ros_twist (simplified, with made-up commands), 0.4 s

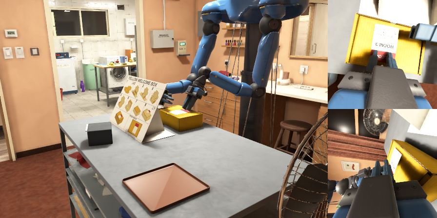R 540 -82 970, 8 99 -9, 37 -11 -92, 12. L 479 -10 933, 57 -5 -82, -8 -100 0, 28. Base. Camera 1422 1055 1316, -57 -78 -26, -80 60 -3

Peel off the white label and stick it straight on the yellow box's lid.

right_twist: {linear: {x: 0.033, y: -0.112, z: 0.065}, angular: {x: 0.00, y: 0.00, z: 0.00}}
right_gripper: {position: 0.052}
left_twist: {linear: {x: 0.005, y: -0.003, z: 0.021}, angular: {x: 0.01, y: 0.00, z: -0.03}}
left_gripper: {position: 0.028}
cmd_vel: {linear: {x: 0.000, y: 0.000}, angular: {z: 0.000}}
